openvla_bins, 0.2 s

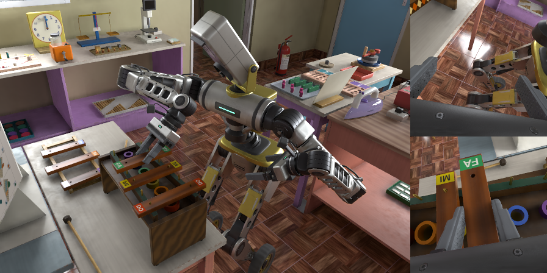R -194 63 1029, -62 78 -3, -59 -45 67, 37. L 177 99 1054, -66 13 74, 64 -42 64, 110. Base. Camera 1599, 4 -84 -53

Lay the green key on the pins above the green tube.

127 131 131 129 128 128 0 128 128 128 128 128 128 255 128 128 128
